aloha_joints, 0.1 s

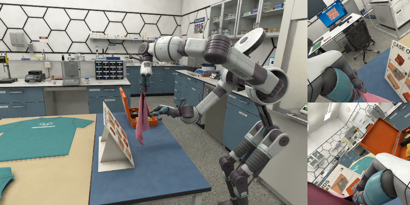R joints 64 12 -56 111 -37 -83 146, 786 89 1003, 87 46 -17, 47 -88 0, 0, tips 21 51 154, 26 66 156, 9 55 79. L joints 147 20 -116 73 95 -112 135, 835 169 1188, 0 0 -100, 7 -100 0, 0, tips 13 -58 150, 32 -56 153, 9 -56 79. Torso joints 422. Base. Camera 903 1322 1445, -10 -95 -28, -99 10 3
[2.573, 0.348, -2.023, 1.268, 1.660, -1.957, 2.356, 0.00, 0.013, -0.058, 0.150, 0.032, -0.056, 0.153, 0.009, -0.056, 0.079, 1.118, 0.217, -0.982, 1.929, -0.652, -1.449, 2.548, 0.00, 0.021, 0.051, 0.154, 0.026, 0.066, 0.156, 0.009, 0.055, 0.079, 0.422, 0.000, 0.000, 0.000]

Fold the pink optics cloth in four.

[2.617, 0.385, -2.061, 1.362, 1.680, -1.896, 2.313, 0.00, 0.023, -0.069, 0.146, 0.029, -0.044, 0.147, 0.009, -0.056, 0.079, 1.130, 0.258, -0.984, 1.984, -0.576, -1.443, 2.469, 0.00, 0.023, 0.071, 0.146, 0.028, 0.046, 0.148, 0.009, 0.056, 0.079, 0.422, 0.000, 0.000, 0.000]
